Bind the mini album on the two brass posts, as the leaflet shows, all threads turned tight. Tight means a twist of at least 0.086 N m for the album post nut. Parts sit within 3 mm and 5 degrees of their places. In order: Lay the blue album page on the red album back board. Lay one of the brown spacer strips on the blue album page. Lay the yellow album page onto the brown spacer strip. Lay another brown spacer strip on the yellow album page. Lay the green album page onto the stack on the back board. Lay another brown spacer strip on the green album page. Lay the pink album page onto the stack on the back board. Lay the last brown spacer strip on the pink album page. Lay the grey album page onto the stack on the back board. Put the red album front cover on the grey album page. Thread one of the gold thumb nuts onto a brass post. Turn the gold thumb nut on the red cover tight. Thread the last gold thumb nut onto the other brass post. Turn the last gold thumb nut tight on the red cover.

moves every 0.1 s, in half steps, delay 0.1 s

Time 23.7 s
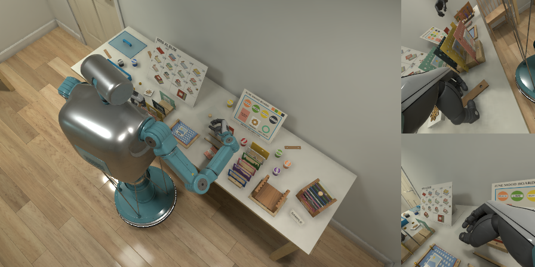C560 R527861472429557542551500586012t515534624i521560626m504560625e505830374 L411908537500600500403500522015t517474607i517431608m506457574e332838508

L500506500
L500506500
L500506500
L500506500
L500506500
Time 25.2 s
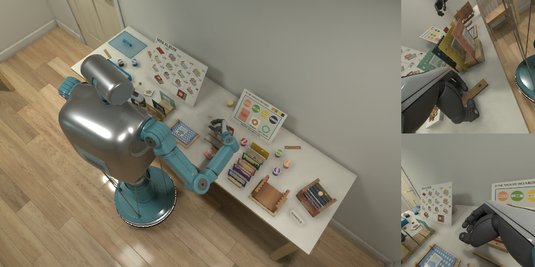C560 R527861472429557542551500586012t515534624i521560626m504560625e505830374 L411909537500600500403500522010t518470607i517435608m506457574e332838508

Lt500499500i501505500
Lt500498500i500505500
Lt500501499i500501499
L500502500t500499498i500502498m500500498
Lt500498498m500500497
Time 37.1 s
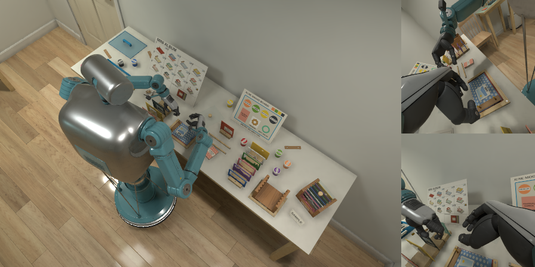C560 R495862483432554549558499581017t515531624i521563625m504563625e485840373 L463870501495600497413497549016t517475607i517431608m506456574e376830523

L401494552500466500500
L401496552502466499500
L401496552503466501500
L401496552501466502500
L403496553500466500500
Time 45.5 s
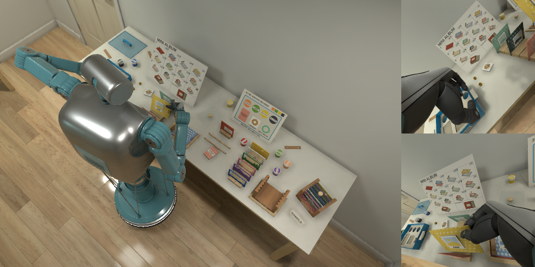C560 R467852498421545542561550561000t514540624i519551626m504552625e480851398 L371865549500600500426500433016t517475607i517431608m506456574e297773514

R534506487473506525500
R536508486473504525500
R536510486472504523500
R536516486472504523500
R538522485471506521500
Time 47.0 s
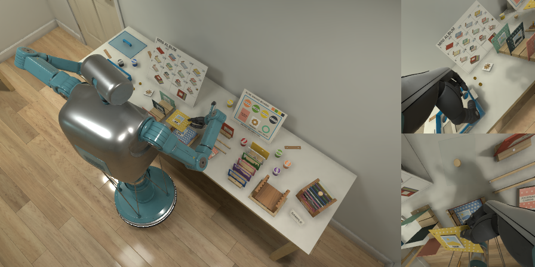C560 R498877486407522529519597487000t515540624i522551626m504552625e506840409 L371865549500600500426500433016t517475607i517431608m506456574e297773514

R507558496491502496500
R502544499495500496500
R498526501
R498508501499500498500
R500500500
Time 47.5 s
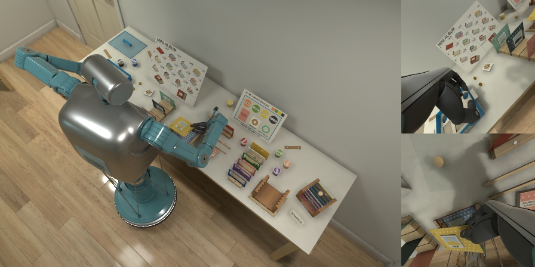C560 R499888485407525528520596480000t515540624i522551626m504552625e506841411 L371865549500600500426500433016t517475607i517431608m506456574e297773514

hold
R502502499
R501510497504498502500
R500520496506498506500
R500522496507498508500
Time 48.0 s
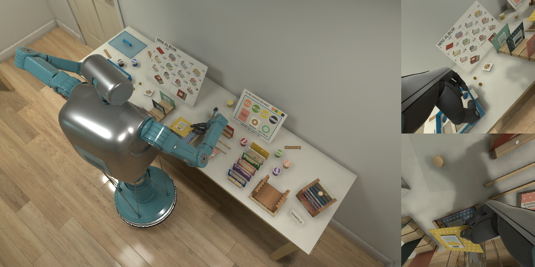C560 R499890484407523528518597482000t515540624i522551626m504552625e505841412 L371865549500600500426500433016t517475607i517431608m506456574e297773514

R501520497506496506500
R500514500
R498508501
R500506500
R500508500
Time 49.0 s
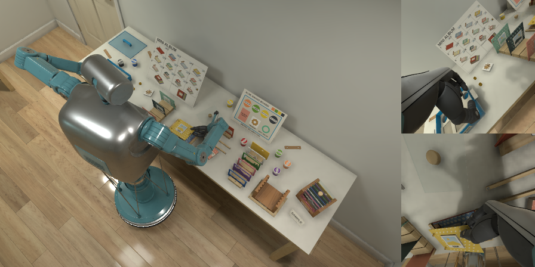C560 R499896484406520527516597485000t515540624i522551626m504552625e504841414 L371865549500600500426500433016t517475607i517431608m506456574e297773514

hold
hold
R499500498501500502500
hold
R500502500496502498500
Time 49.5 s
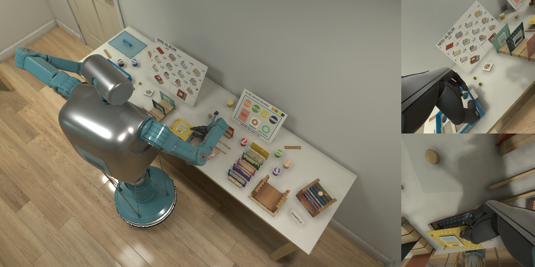C560 R499896484406519527515598485000t516539625i526548625m503552625e504842414 L371865549500600500426500433016t517475607i517431608m506456574e297773514

R498504501494502494500
R498504501493500492500
R497504499493500492500
R498504501494502494500i493486494m501493497
R496504500494502494500
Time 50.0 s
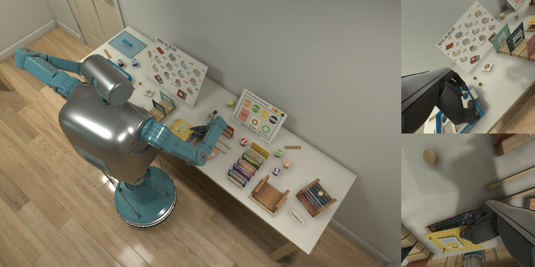C560 R499897484407526527521596479000t516539624i525549625m503552625e504842414 L371865549500600500426500433016t517475607i517431608m506456574e297773514

hold
Rt506523491i498486494
hold
Ri500487495
R500500500499498498500t505516494i502491497m501496498
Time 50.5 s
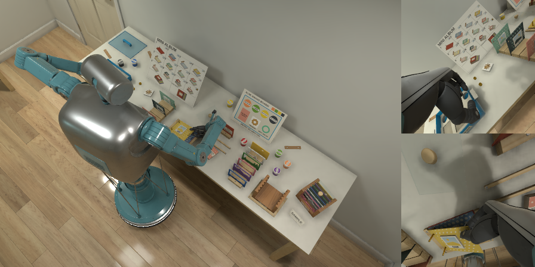C560 R498898484408528526523595478000t515539625i518549625m504551625e504842413 L371865549500600500426500433016t517475607i517431608m506456574e297773514

R500500500498498492500t501505498i501498499m500499499
R501500502497500486500t499499500i499500500m500501500
R500500500495502482500t499499500i499501500m500502500
R500500500495500480500t500499500i499503501m500502500
R500502500495500480500t500498500i499503501m500503500
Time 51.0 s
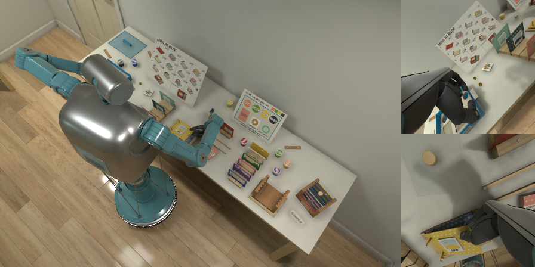C560 R498898484412541525535590474001t514536625i519550626m504553625e504842412 L371865549500600500426500433016t517475607i517431608m506456574e297773514

R501504497494500481500t501495499i499510500m500507500
R502504496493500479500i500512499
R504504495494500478500t501498500i502508499
R506504494495500480500t500501500i502503500m500504500
R508504493494500481500t500502500i502499500m500505501
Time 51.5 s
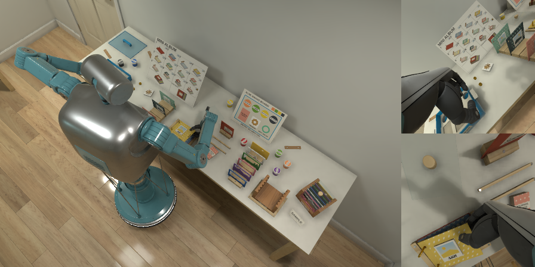C560 R499900483422558522551580470012t515532624i520562625m504557624e504842410 L371865549500600500426500433016t517475607i517431608m506456574e297773514

R508502491493500479500
R514500488494500478500m500507503
R520494479494500478500
R527480475493500476500m500506502
R524446477492498470500m500503501
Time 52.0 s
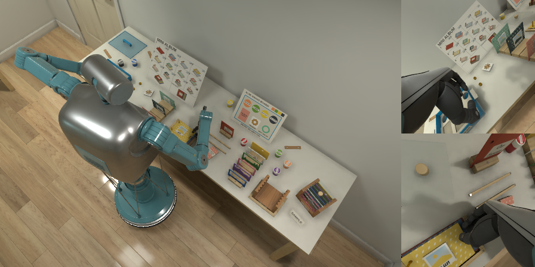C560 R504898479436574519567566465014t515533624i521560625m504563626e506840406 L371865549500600500426500433016t517475607i517431608m506456574e297773514

R518418483496496468500m500498499
R516426488507490475500m500497499
R517448490517482486500
R518466492526476492500
R517476493528474496500m500499500
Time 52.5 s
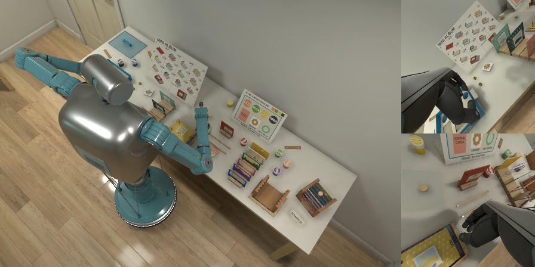C560 R510883476450584520582554480012t515533624i521560625m504561625e511835398 L371865549500600500426500433016t517475607i517431608m506456574e297773514

R516480496528474496500e519468443
R516480496528476496500
R516480496529476498500
R515482494528476496500
R515482494528476496500
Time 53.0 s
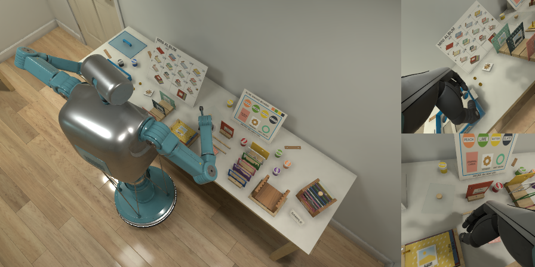C560 R514877475447580529585552513012t515533624i521560625m504560625e515826383 L371865549500600500426500433016t517475607i517431608m506456574e297773514

R516480496528476496500
R516480496529474495500
R516480496529474495500
R518480495529476498500
R518482495529476498500
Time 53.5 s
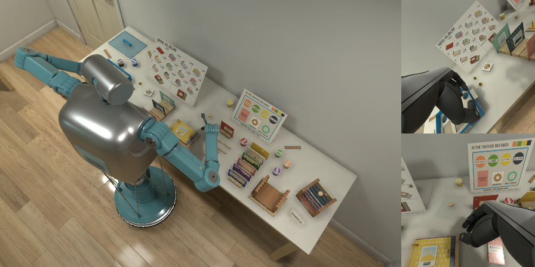C560 R518872474442573536580541545012t515533624i521560625m504560625e517816373 L371865549500600500426500433016t517475607i517431608m506456574e297773514

R516482496528476496500
R516480496528476496500
R516480496528476496500
R517482497528476496500
R519482496529476495500
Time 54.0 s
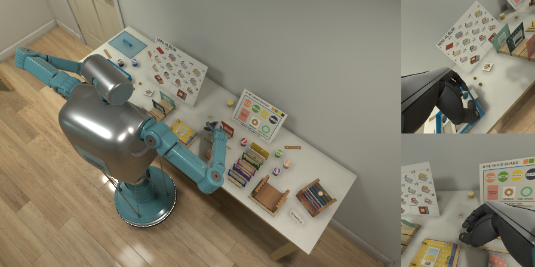C560 R522866473436566540568523570012t515533624i521560625m504560625e520807369 L371865549500600500426500433016t517475607i517431608m506456574e297773514

R519482496529476495500
R514482497528476496500
R512482498525478495500
R511486499519482496500
R506492499512488498500
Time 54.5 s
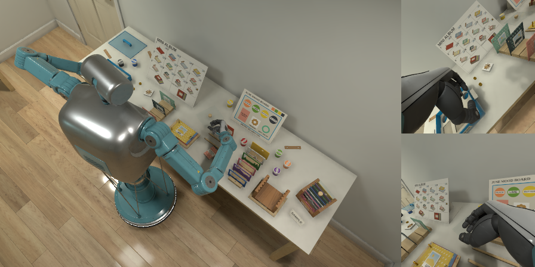C560 R526862472431559542553503585012t515533624i521560625m504560625e513819370 L371865549500600500426500433016t517475607i517431608m506456574e297773514

R502496499508494498500
hold
hold
hold
B500504496
B502513486
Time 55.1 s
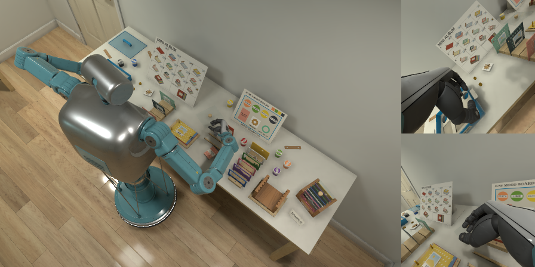C560 R526861472430558542551500586012t515533624i521560625m504560625e511820370 L371865549500600500426500433016t517475607i517431608m506456574e297773515

R498498501 B504526472
B506538459
B508548449
B510555442
B511559438
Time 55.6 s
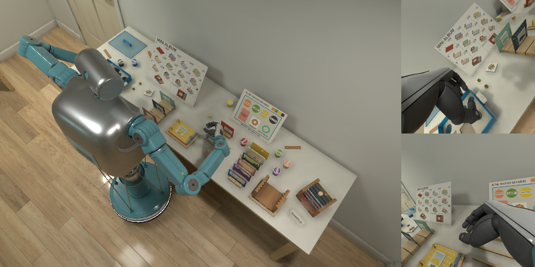C560 R516861467437558551563500578012t515533624i521560625m504560625e483820369 L374865566500600500417500444016t517475607i517431608m506456574e296773547

B511560437
B511557439
B510552444
B508544452
B506534463
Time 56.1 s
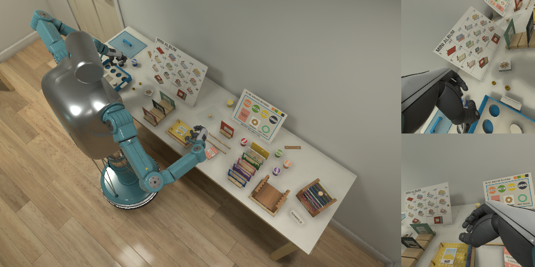C560 R498861463451558565579500561012t515533624i521560625m504560625e445820375 L383865593500600499406500465016t517475607i517431608m506456574e302773590

B504523475
B502510489
hold
R502502496501500502500
hold
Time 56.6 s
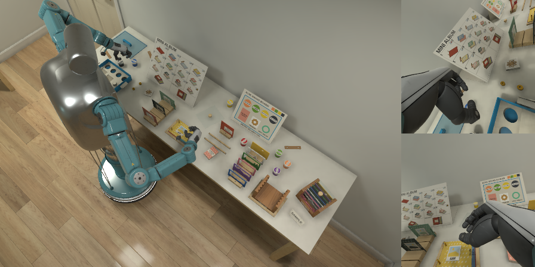C560 R494861463455558568583500556012t515533624i521560625m504560625e438820377 L387865599500600499404500471016t517475607i517431608m506456574e305773598

hold
hold
hold
hold
hold
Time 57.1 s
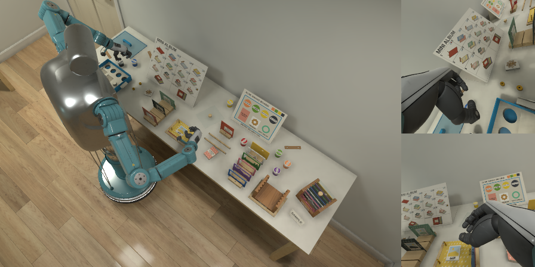C560 R494861463454558568583500556012t515533624i521560625m504560625e438821377 L386865599500600500404500471016t517475607i517431608m506456574e305773598

L502502508
L505506520505500502500
L507510537508500502500
L508512555509498504500
L509516568509496504500
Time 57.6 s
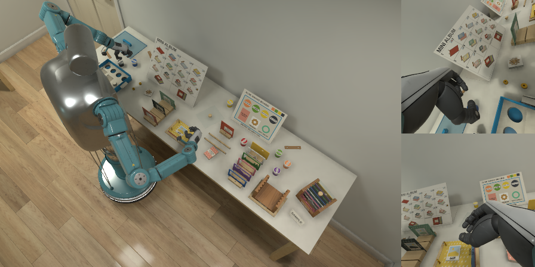C560 R494861463454558568583500556012t515533624i521560625m504560625e438821377 L388866605499600503404500471016t517475607i517431608m506456574e305778599

L506518579512496505500
L498520589510496506500e500552496
L486522593507492505500e494558490
L468526594504490507500e492558486
L456528592501490506500e489558481
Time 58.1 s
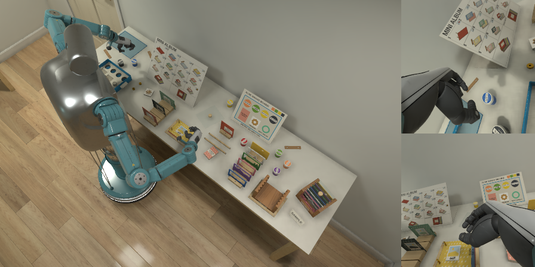C560 R494861463454558568583500556012t515533624i521560625m504560625e438821377 L386872627494599510406497465016t517475607i517431608m506456574e304791597

L440532585497490502500e489560476
L422538574494488501500e482558469
L411538562493486499500e481552467
L404536550493486495500e480548465
L402534537493488492500e479540463
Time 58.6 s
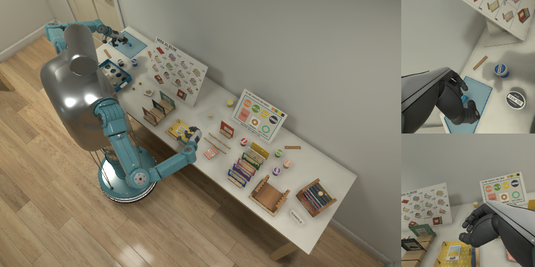C560 R494861463454558568583500556012t515533624i521560625m504560625e438821377 L367881647492600504411494455016t517475607i517431608m506456574e300806589

L403532528496488493500e480534465
L410528519499490494500e483526470
L424524511499490494500e486518476
L442516508500492496500
L463512503501496497500
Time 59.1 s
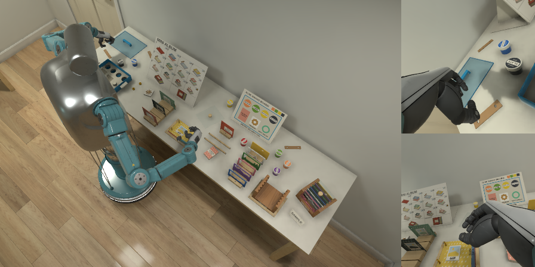C560 R494861463454558568583500556012t515533624i521560625m504560625e438820377 L344888652499600499416499446016t517475607i517431608m506456574e296813581

L482506501502498499500
hold
hold
hold
L500512500
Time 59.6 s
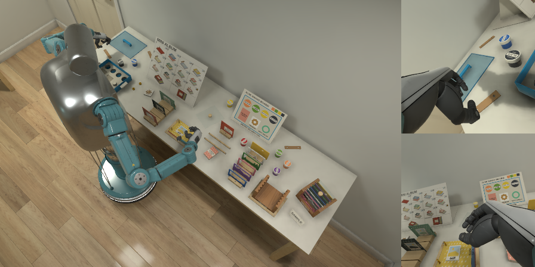C560 R494861463454558568583500556012t515533624i521560625m504560625e438820377 L340889653500600500416500445016t517475607i517431608m506456574e296813580

L500528500
L500538500
L500540500
L500536500
L502528499
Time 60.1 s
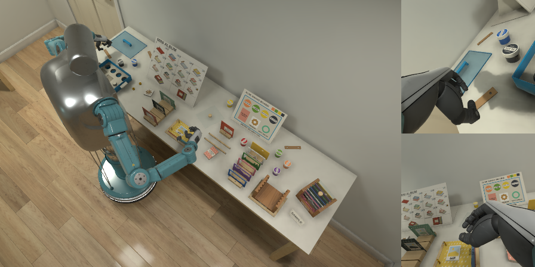C560 R494861463454558568583500556012t515533624i521560625m504560625e438820377 L340897653500600500416500445016t517475607i517431608m506456574e301820580

L503514501
hold
hold
hold
L499516498
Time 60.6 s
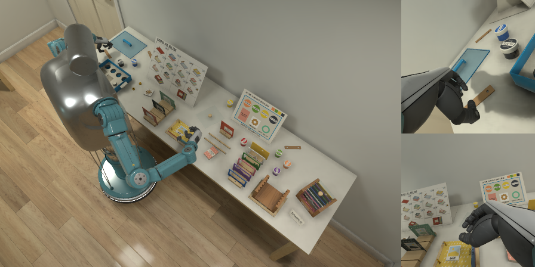C560 R494861463454558568583500556012t515533624i521560625m504560625e438820377 L341900653500600500416500445016t517475607i517431608m506456574e302821580

L499530498498500501500
L501534497
L500530500
L500528500
L500522500
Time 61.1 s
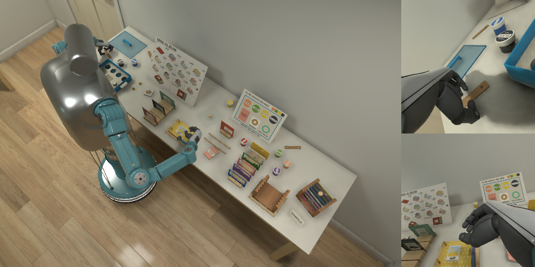C560 R494861463454558568583500556012t515533624i521560625m504560625e438820377 L340908652500600499416499445016t517475607i517431608m506456574e308825581

L500512500
hold
hold
Lt500497500i500502501
Lt500495500i500504501
Li500505501
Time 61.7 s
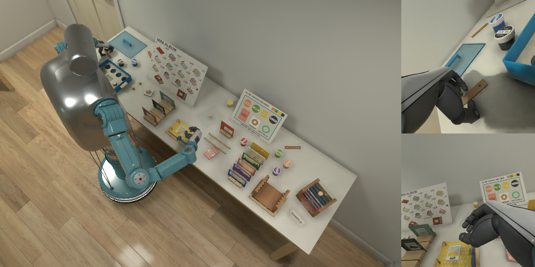C560 R494861463454558568583500556012t515533624i521560625m504560625e438820377 L341909653500600500416500445013t517473607i517433608m506456574e309826581

Li501505500
Lt501498500i501505500
Li501505500
Lt500499500i500502501
Lt500500499i500501499
Lt500498498i500502498m500500497
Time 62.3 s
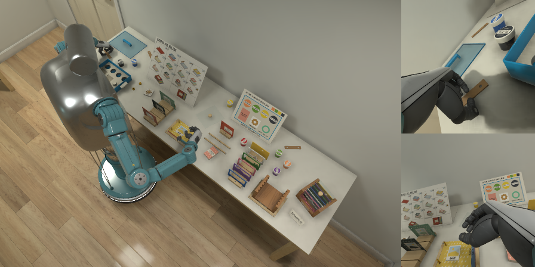C560 R494861463454558568583500556012t515533624i521560625m504560625e438820377 L341909653500600500416500445008t517470607i518439608m506456574e309826581

hold
Lt500497499i500504499m500500497
Lm500500497
Lm500500497
L500498500m500500497
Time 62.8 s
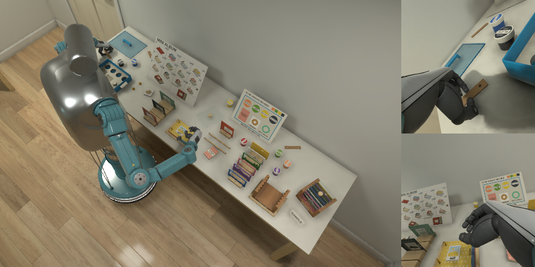C560 R494861463454558568583500556012t515533624i521560625m504560625e438820377 L340909652500600500416500445007t518469606i518438608m506456569e309826581

L500488500
L500476500m500500497
L500468500
L500462500
L500446500500506500500
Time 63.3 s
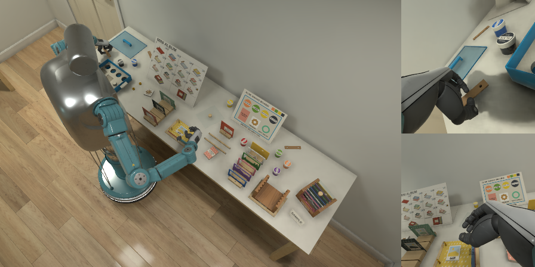C560 R494861463454558568583500556012t515533624i521560625m504560625e438820377 L340903652500600500416499445007t518469607i518438608m506456565e304822580

L505430493500512500500
L525434467500518500500
L546448439500522500500
L559460425500522500500
L563466421499522498500e469468490
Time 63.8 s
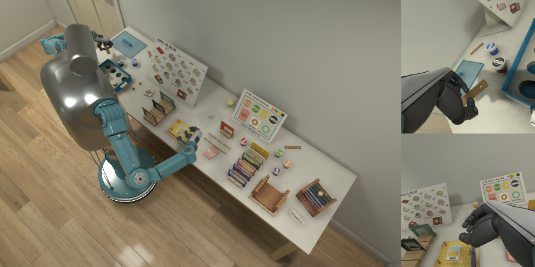C560 R494861463454558568583500556012t515533624i521560625m504560625e438820377 L349888642499600500409499459007t518469607i518438608m506456565e292812578

L565468420499522498500
L564468418499522498500
L562468419499520498500
L562470419499522498500
L563470421500522500500
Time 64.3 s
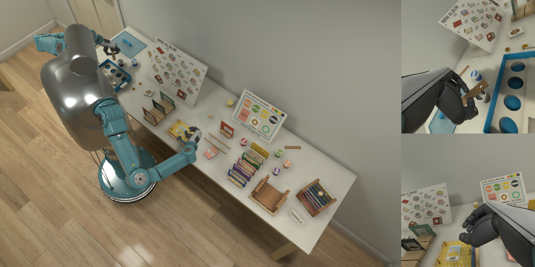C560 R494861463454558568583500556012t515533624i521560625m504560625e438821377 L366879620500600501402500478007t518469607i518438608m506456565e288806577

L563470421498522501500
L563468421497524499500
L563468421499526498500
L562470419500526500500e526486534
L565468420499524498500e535484542
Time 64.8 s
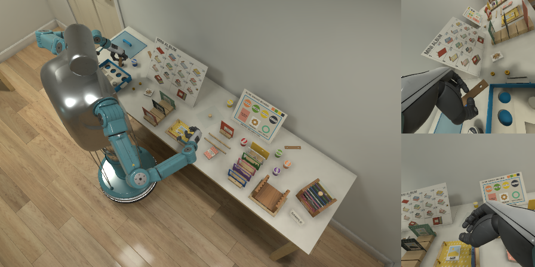C560 R494861463454558568583500556012t515533624i521560625m504560625e438820377 L382871599499600501400499500007t518469607i518438608m506456565e292804583

L565468420499524498500e541488544
L563470421500524500500e549508537
L560470423500524500500e550534522
L556472429497524499500e551556508
L545476445497518499500e545552502
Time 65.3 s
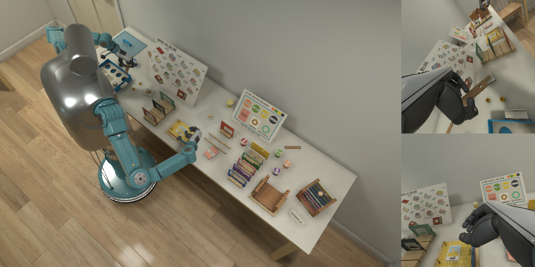C560 R494861463454558568583500556012t515533624i521560625m504560625e438820377 L399863578499600501402499522007t518469607i518438608m506456565e304809590

L531484462499512498500
L516492479
hold
hold
L500500500500502500500
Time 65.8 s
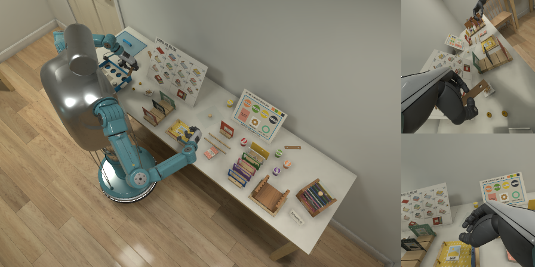C560 R494861463454558568583500556012t515533624i521560625m504560625e438820377 L403861573500600500404500527007t518469607i518438608m506456565e309814590

hold
hold
B500499501
B499493507
Lt499498499i501505498m500499499 B498482520
B498468534
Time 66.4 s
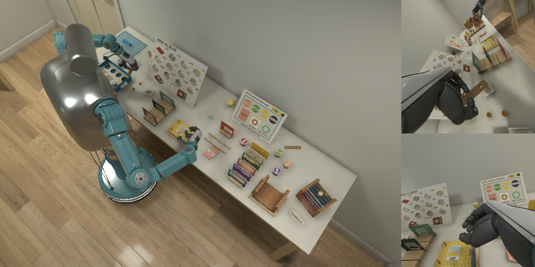C560 R495861463453558567582500557012t515533624i521560625m504560625e442820376 L402861572500600500403500526007t518469607i518438608m506456565e308814586

B497456546
B497448555
B497443561
B497440564
B497440564
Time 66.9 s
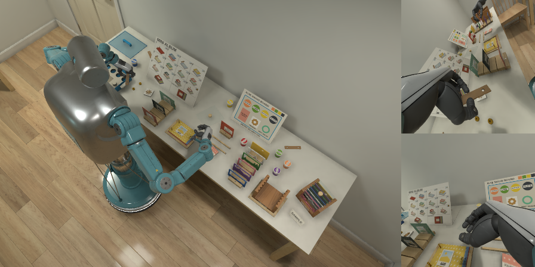C560 R510861466441558556569500573012t515533624i521560625m504560625e479820370 L398861554500600500400500506007t517469607i518439608m506455564e302814546

B497444561
B497451554
L498502504 B497460544
B498471531
B499483518
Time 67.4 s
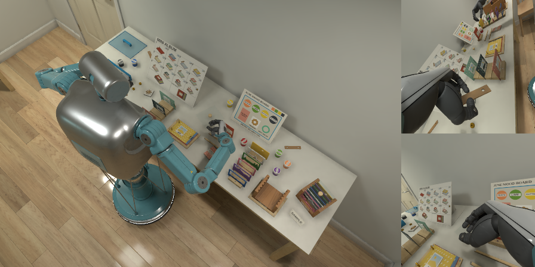C560 R525861472430557543552500585012t515533624i521560625m504560625e511820372 L397861535500600501401500486007t517469607i518439608m506455564e305814511

hold
hold
hold
hold
hold
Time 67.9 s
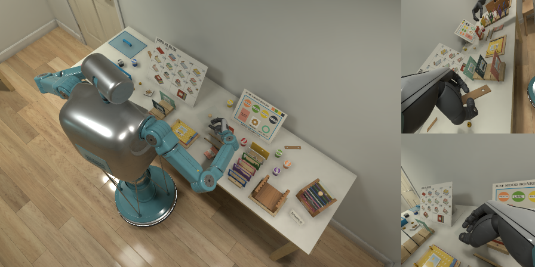C560 R526861474430558541551500586012t515533624i521560625m504560625e513820372 L397861534500600500401500484007t517469607i518439608m506455564e305814509

hold
hold
L520502491497506502500
L545504479492514502500
L571508467488522502500
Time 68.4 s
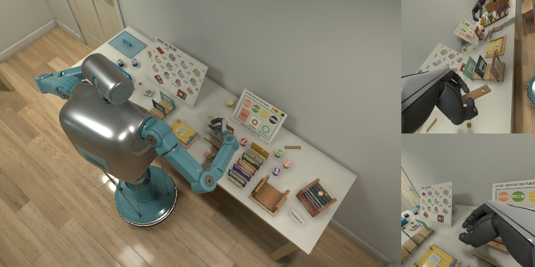C560 R526861473430558541551500586012t515533624i521560625m504560625e513820372 L400861532499600499401499487007t517469607i518439608m506455564e310819511

L586510458484528504500
L596508455482532505500
L598508454482532505500
L597508452484530504500
L597510452484530504500
